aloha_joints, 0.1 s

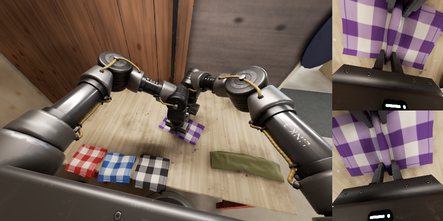R joints 88 -11 -129 47 -59 32 -5, 582 -16 836, -15 5 -99, 34 94 0, 22. L joints 87 2 -114 95 -64 -14 163, 485 18 835, 15 -5 -99, -33 -94 0, 20. Torso joints 759. Base. Camera 124 14 1450, 63 12 -77, 18 -98 0
[1.518, 0.041, -1.981, 1.663, -1.116, -0.243, 2.840, 0.18, 1.534, -0.199, -2.251, 0.820, -1.034, 0.567, -0.086, 0.20, 0.759, 0.000, 0.000, 0.000]

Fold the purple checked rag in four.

[1.515, 0.044, -1.983, 1.658, -1.112, -0.243, 2.833, 0.17, 1.527, -0.204, -2.260, 0.804, -1.031, 0.578, -0.092, 0.19, 0.758, 0.000, 0.000, 0.000]
